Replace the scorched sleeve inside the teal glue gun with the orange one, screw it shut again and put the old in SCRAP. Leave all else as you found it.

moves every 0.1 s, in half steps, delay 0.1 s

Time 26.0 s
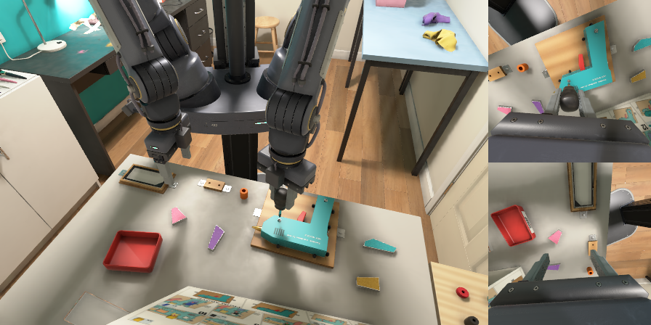C544 R458621368500600500530500595080e426501406 L518627347500600496574497432031e544510395

L500496500500622500500
L501496498500622500500
L500496500500624500500
L499496502500624500500
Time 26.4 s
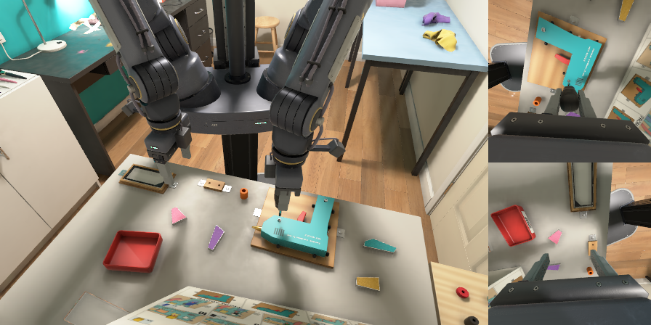C544 R458621368500600500530500595080e426501406 L519627347498600497493497400031e555513393

L499496502500626500500
L497496500500626500500
L497496500500622500500e525524487
L499496502500614500500
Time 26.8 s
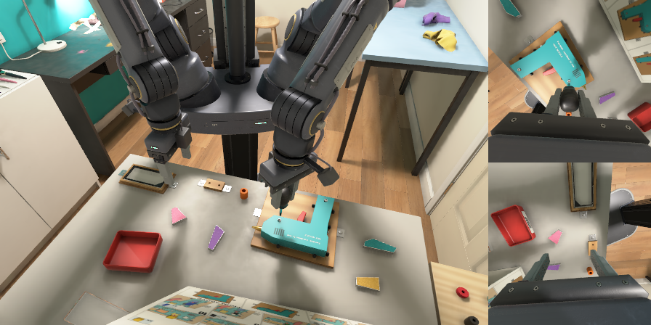C544 R458621368500600500530500595080e426501406 L518626347497600501412497453031e563519390

L500498503500576500500
hold
hold
L499498502500500500500
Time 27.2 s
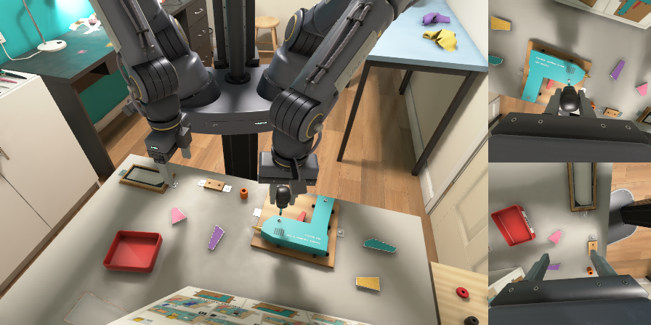C544 R458621368500600500530500595080e426501406 L518626347498600503400497506031e566521388

hold
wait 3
L500508503497500500500
L500518503
L500522503
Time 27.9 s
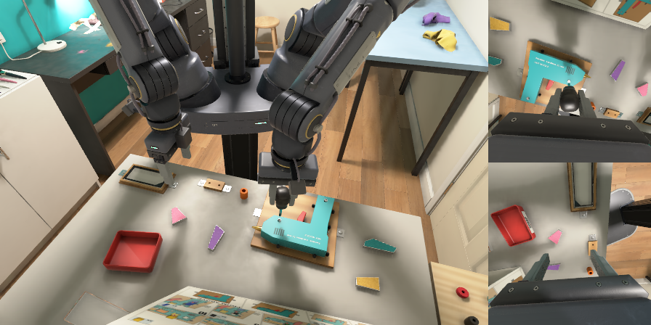C544 R458621368500600500530500595080e426501406 L518627347497600502400497507031e566522388

L499518502
L499512502
L499508502500492500500
L502504501500450500500
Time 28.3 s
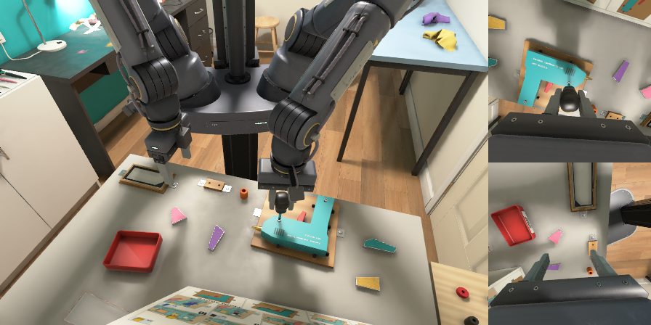C544 R458621368500600500530500595080e426501406 L518631347498600502400497506031e566523386

L502504501500406500500
L502502501500382500500
L503502502500374500500
L502502504500376500500
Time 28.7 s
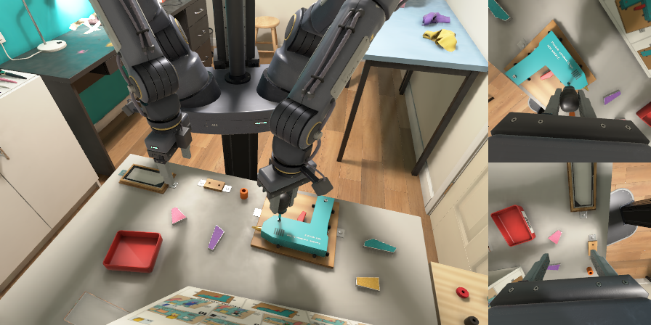C544 R458621369500600500530500595080e426501405 L518631347497600500418497443031e561520388

L502502504500376500500
L500502503500376500500
L500502503500376500500
L500502503500372500500
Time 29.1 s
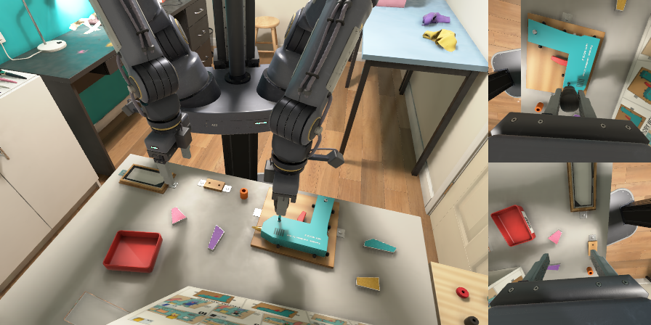C544 R458621369500600500530500595080e426501405 L518631347498600497493497400031e553515390

L500502503500376500500
L499502504500372500500
L499502504500374500500
L499502504500374500500
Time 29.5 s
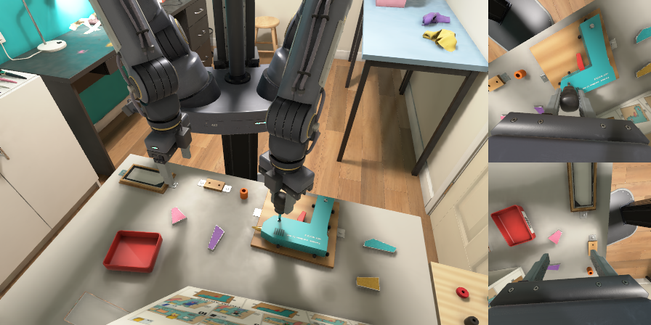C544 R458621368500600500530500595080e426501405 L518631347501600497574497433031e542512393

L499502502500376500500e434498510
L499502502500376500500
L499502502500374500500
L499502502498372499500
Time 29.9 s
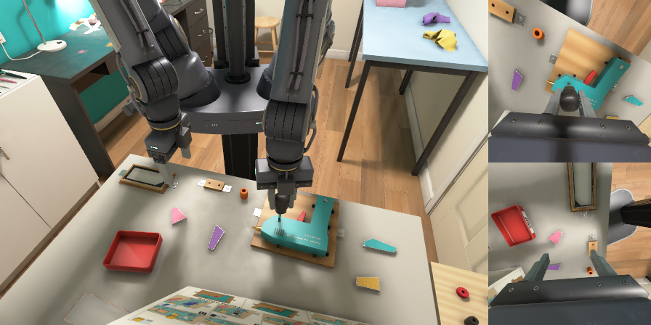C544 R458621368500600500530500595080e426501405 L518631347503600499599497515031e530511396

L499502502498372499500
L499502502500376500500
L500502500499374502500
L500502500500374500500
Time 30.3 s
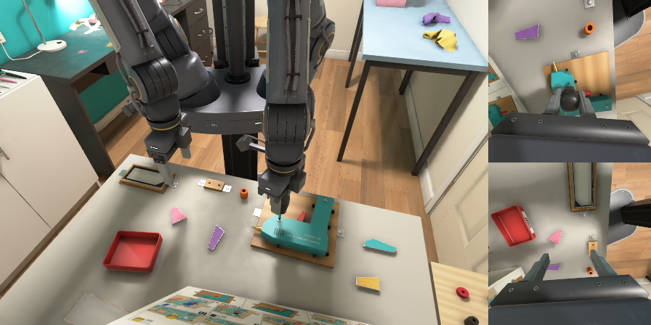C544 R458621368500600500530500595080e426501405 L518631347503600502549497587031e519513398

L500502500498374499500
L500502500498374499500
L502502501500376500500
L503502500500374500500
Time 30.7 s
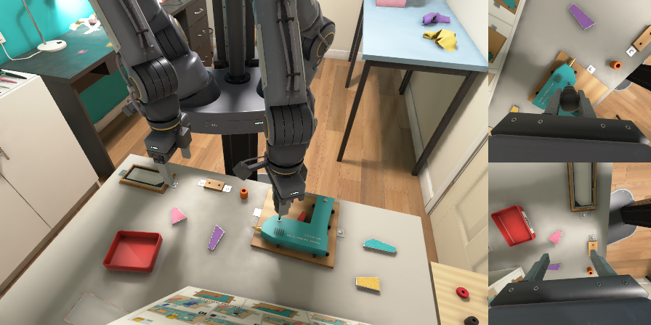C544 R458621368500600500530500595080e426501405 L518631347501600503463498593031e509516399

L502502501500374500500
L502502501498374499500
L502502501500384500500
L502494501500424500500
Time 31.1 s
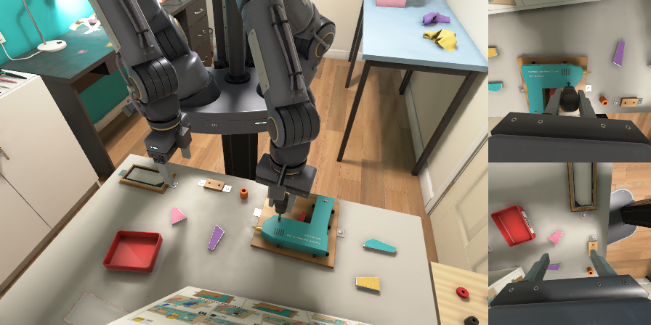C544 R458621368500600500530500595080e426501405 L518631347498600502404497530031e501520401

L502486501500478500500
L500486503500544500500
L499490504501594498500e524484496
L500496503500620500500e532482495
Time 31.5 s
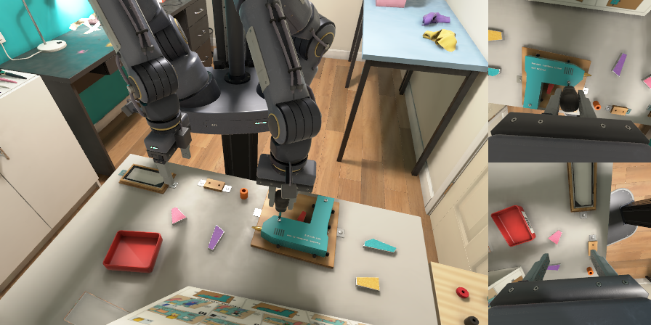C544 R458621368500600500530500595080e426501405 L518629347498600502404497529031e499520402

L500496503500626500500
L500496503500626500500
L499494504500624500500
L501496506500622500500
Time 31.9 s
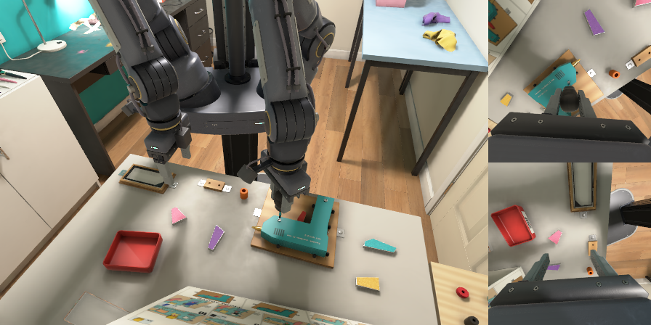C544 R458621368500600500530500595080e426501406 L518629347501600503463498593031e507516401

L502496504500624500500
L502496501500624500500
L503496502500624500500
L502496504500624500500
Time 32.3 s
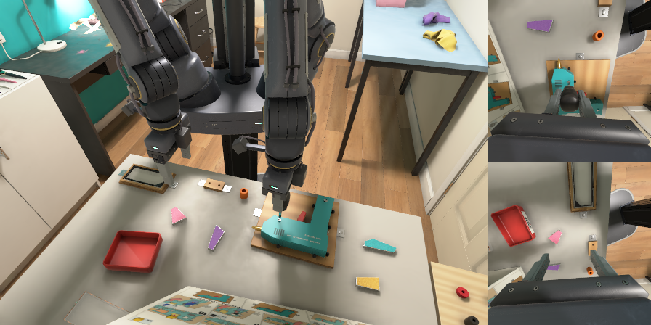C544 R458621368500600500530500595080e426501406 L518628347503600501540498592031e516512400

L502496504500624500500
L503496502500624500500
L503496502500624500500
L502496501500622500500
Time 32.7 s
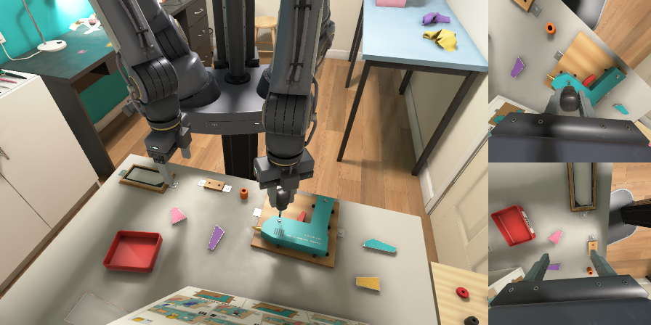C544 R458621368500600500530500595080e426501406 L518628347503600498599498516031e528509398

L502496501500626500500
L502496501500624500500
L502496501500622500500
L503496500498622499500
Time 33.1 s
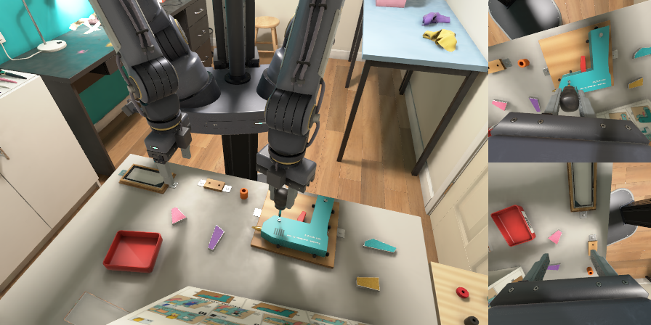C544 R458621368500600500530500595080e426501406 L518627347500600497574498433031e540509396

L503496500498626499500
L500496500500622500500
L500496500500626500500
L500496500500622500500
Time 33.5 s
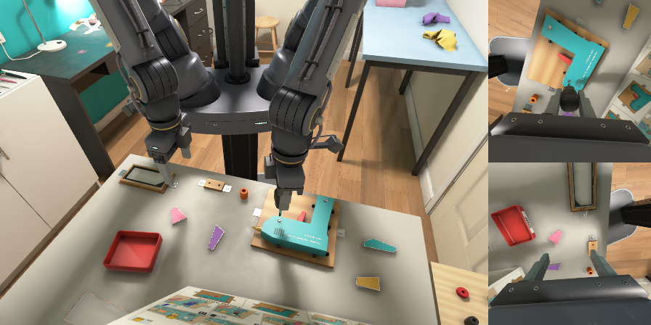C544 R458621368500600500530500595080e426501406 L519627347498600497493497400031e551512394

L499496502500624500500e537520488
L497496500500626500500
L497496500500626500500
L499498502500622500500
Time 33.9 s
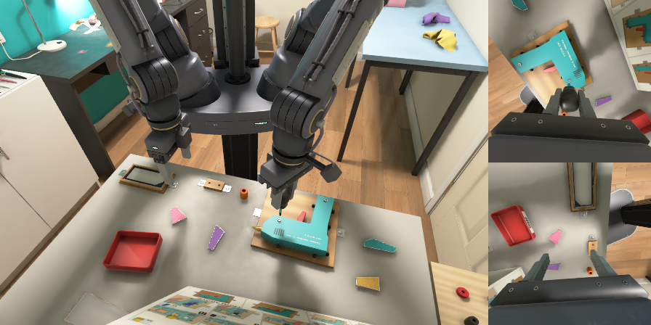C544 R458621368500600500530500595080e426501406 L518626347497600500418498444031e559516391

L499498502499616502500
L499498502499576502500
hold
L500498503498504499500
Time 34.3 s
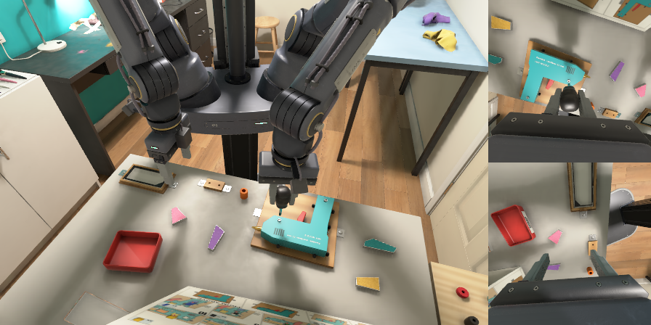C544 R458621368500600500530500595080e426501406 L518626346497600502400497506031e566521389

hold
L499498502500500500500
L499498502
hold
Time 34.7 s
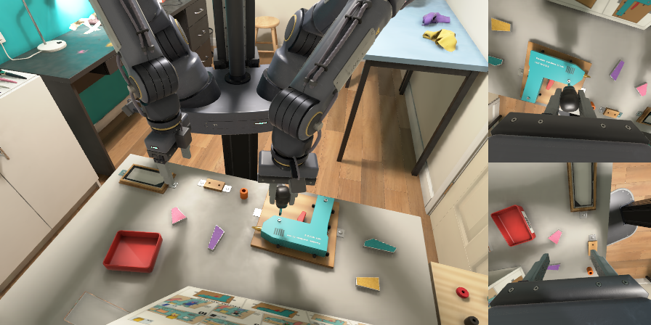C544 R458621368500600500530500595080e426501406 L518626346497600502400497507031e565521389

L500500503
L500508503
L500518503
L500520500
L500516500
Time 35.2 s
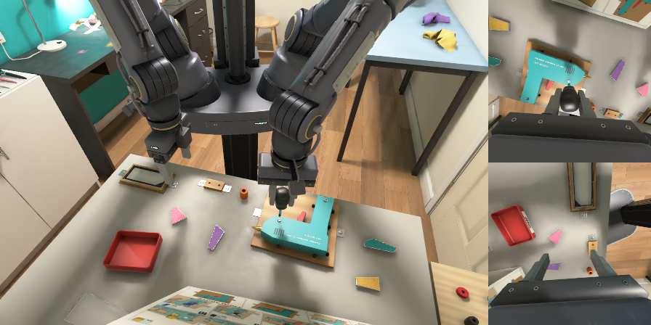C544 R458621368500600500530500595080e426501406 L518628347497600502400497507031e565522388

L500514503
L500510503498492499500
L502504501500450500500
L502502501500406500500
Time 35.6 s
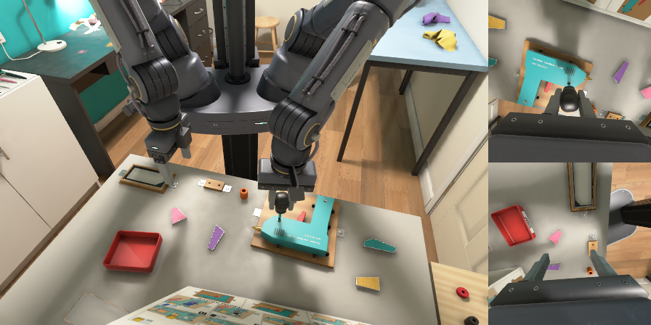C544 R458621368500600500530500595080e426501406 L518631347498600502400497505031e564523387

L502502501500380500500
L502502504498374499500
L502502504500376500500
L502502504500376500500
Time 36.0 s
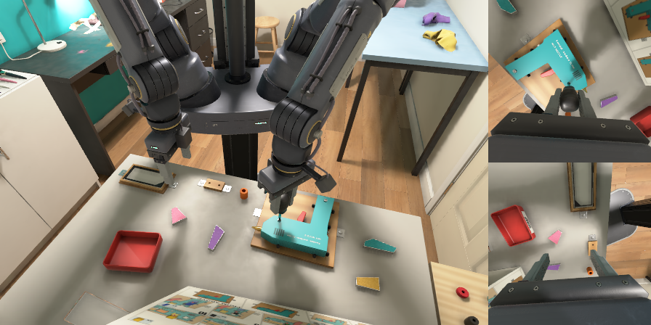C544 R458621369500600500530500595080e426501406 L518631347497600499425497434031e559518389

L500502503500374500500
L500502503500372500500
L500502503500376500500
L500502503500374500500e437486509
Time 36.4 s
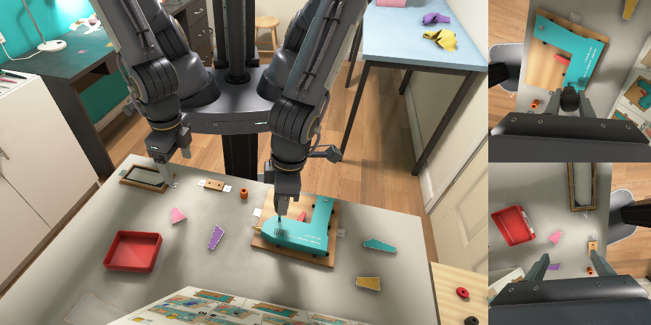C544 R458621369500600500530500595080e426501406 L518631347498600497504497400031e549514391

L499502504500372500500
L499502504500376500500
L499502504500372500500
L499502504500376500500
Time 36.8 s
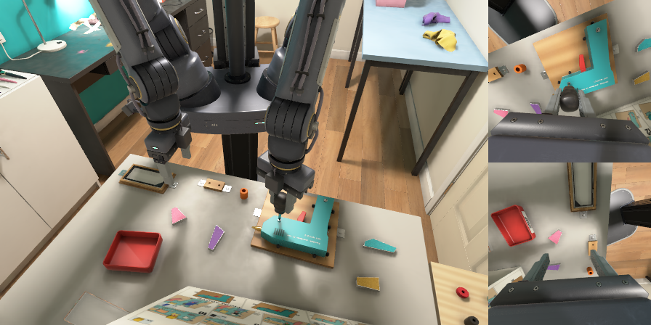C544 R458621368500600500530500595080e426501405 L518631347501600497581497441031e537511394

L498502503500374500500
L498502503500372500500
L499502502500374500500
L499502502500374500500
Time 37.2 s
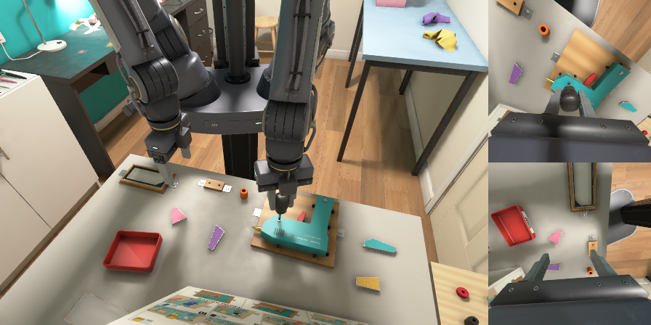C544 R458621368500600500530500595080e426501405 L518631347503600499599497515031e526511396

L499502502500374500500
L499502502500372500500
L499502502500372500500
L500502500498376499500
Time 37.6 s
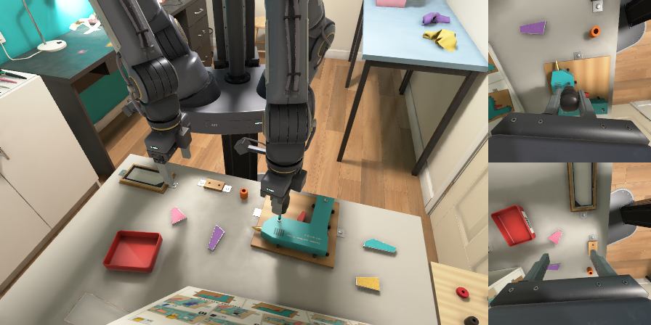C544 R458621368500600500530500595080e426501405 L518631347502600502539497592031e516513398

L500502500498376499500
L500502500500374500500e447528507
L500502500500372500500
L502502501500372500500
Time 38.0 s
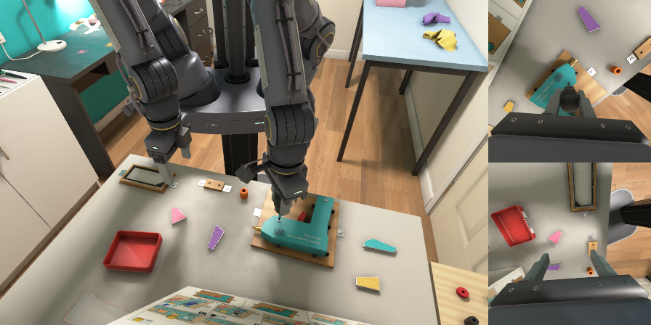C544 R458621368500600500530500595080e426501405 L518631347500600503453497588031e506517400

L502502501498376499500
L502500501500382500500
L502494501500422500500
L500486503500478500500
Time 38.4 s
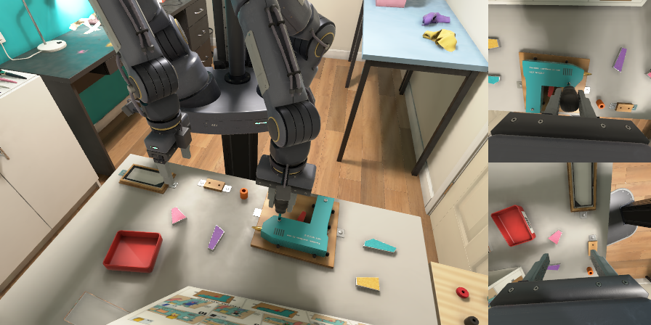C544 R458621368500600500530500595080e426501405 L518631347498600502404497529031e497522402

L500486503498546499500
L500490503500596500500
L499496502500618500500
L499496502500622500500
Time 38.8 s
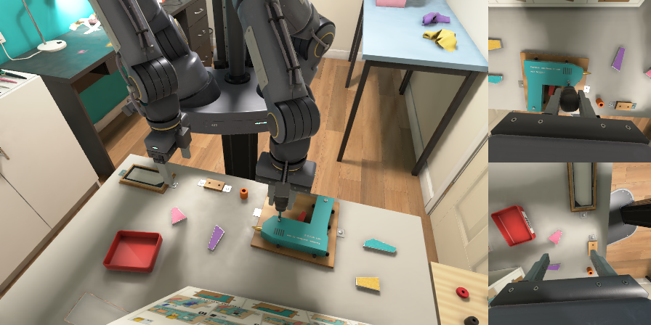C544 R458621368500600500530500595080e426501406 L518629347498600502408498540031e500520403

L499496504500624500500
L502494504500626500500e538482494
L502496504500622500500
L502496504500624500500
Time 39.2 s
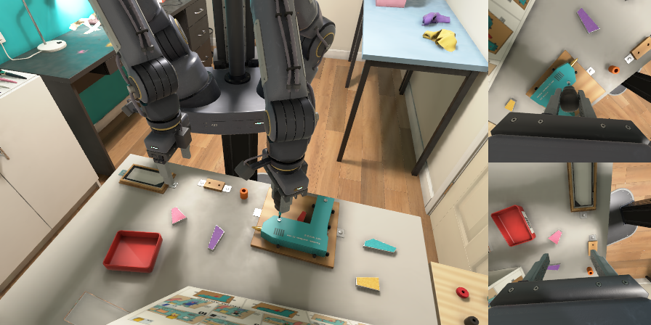C544 R458621368500600500530500595080e426501406 L518628347501600503474498596031e508515401

L502496504500624500500
L502496504500622500500
L502496504500622500500
L502496504500626500500
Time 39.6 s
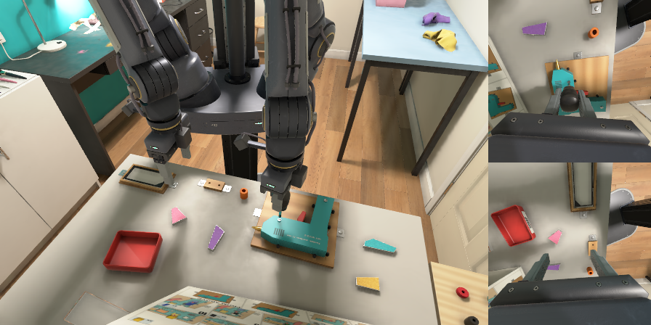C544 R458621368500600500530500595080e426501406 L518628347503600501549498587031e518511400

L503496502500624500500
L502496501500624500500
L502496501500624500500
L502496501500622500500
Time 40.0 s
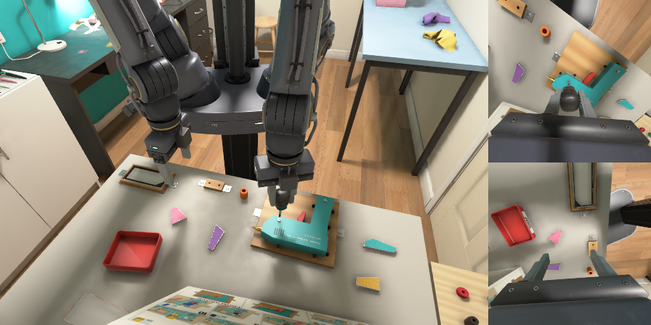C544 R458621368500600500530500595080e426501406 L518628348503600499599497515031e529509398

L503496500500622500500
L503496500500624500500
L502496501500626500500
L502496501498622499500
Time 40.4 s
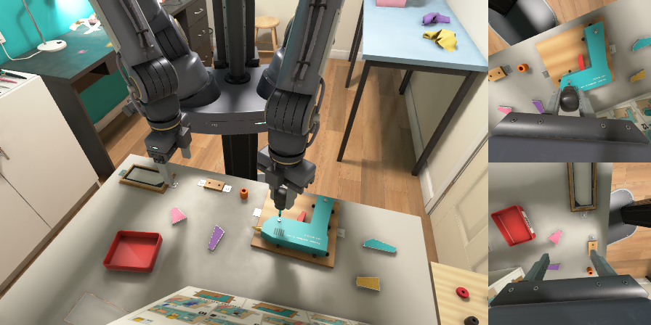C544 R458621368500600500530500595080e426501406 L518627347500600497565498424031e541510396

L500496500498622499500
L500496500500624500500
L500496500500624500500e544518486
L500496500500624500500
